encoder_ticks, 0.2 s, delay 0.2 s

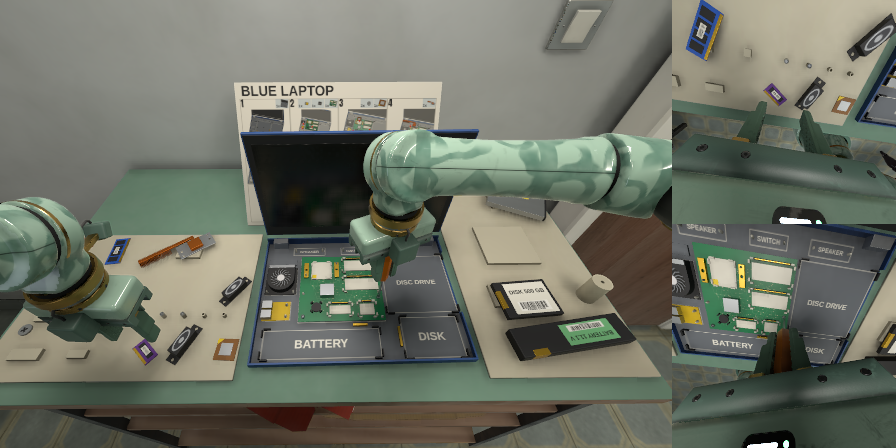R joints 93 28 -93 109 118 -105 93, 425 -83 97, -1 -1 -100, 37 -93 0, 16. L joints 105 74 -112 136 108 -93 88, 333 296 82, 0 0 -100, -5 -100 0, 47. Torso joints 323. Base. Head -1 47. Camera 151 -1 508, 68 -1 -73, -1 -100 0
3105,2366,989,3291,3391,853,3107,16,3241,2890,769,3601,3276,990,3049,47,323,0,0,2048,2039,2586

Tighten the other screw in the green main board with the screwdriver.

3067,2365,1048,3294,3407,779,2817,13,3241,2890,769,3600,3276,991,3049,47,323,0,0,2048,2038,2587
